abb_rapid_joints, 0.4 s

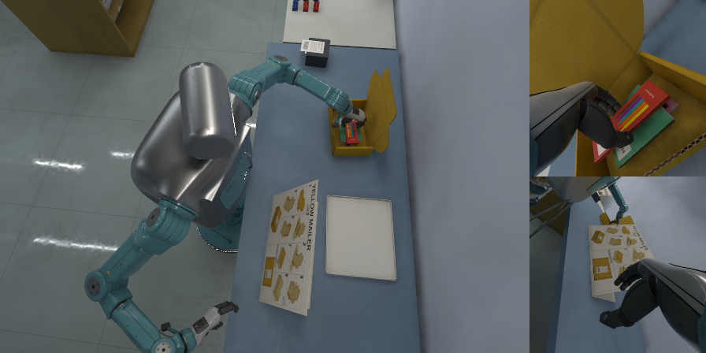R joints -42 44 54 115 118 -73 -95, 298 -422 907, 44 17 -88, 29 90 32, 58, tips 15 10 124, 21 83 125, 4 83 125. L joints 5 61 -1 111 31 -72 43, 458 486 844, -4 10 -99, -92 -40 0, 44, tips 15 -17 124, 21 -76 125, 4 -76 125. Torso joints 277. Base. Camera 397 -254 1920, -17 31 -93, 91 41 -3
T_ROB_R: MoveAbsJ [-42.0,44.1,53.7,115.2,117.9,-72.5,-95.4], vmax, fine, tool0;
T_ROB_R: g_MoveTo 57.9;
T_ROB_R: Set_thumb [15.1,10.5,124.2];
T_ROB_R: Set_index [21.0,83.4,125.3];
T_ROB_R: Set_middle [3.6,83.4,124.9];
T_ROB_L: MoveAbsJ [4.7,60.5,-0.6,110.9,31.3,-72.1,43.3], vmax, fine, tool0;
T_ROB_L: g_MoveTo 44.2;
T_ROB_L: Set_thumb [14.8,-17.1,124.1];
T_ROB_L: Set_index [20.8,-76.2,125.1];
T_ROB_L: Set_middle [4.0,-76.4,125.0];
Set_torso [277.2];
Set_base [0.0,0.0,0.0];

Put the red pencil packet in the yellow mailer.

T_ROB_R: MoveAbsJ [-41.9,44.3,53.6,115.3,117.8,-72.3,-95.1], vmax, fine, tool0;
T_ROB_R: Set_thumb [15.5,10.2,124.1];
T_ROB_R: Set_middle [3.7,83.0,125.0];
T_ROB_L: MoveAbsJ [4.4,58.5,-2.4,108.4,28.7,-69.3,43.1], vmax, fine, tool0;
T_ROB_L: g_MoveTo 29.7;
T_ROB_L: Set_thumb [15.5,-35.2,120.4];
T_ROB_L: Set_index [21.1,-64.4,123.2];
T_ROB_L: Set_middle [4.2,-69.8,123.2];
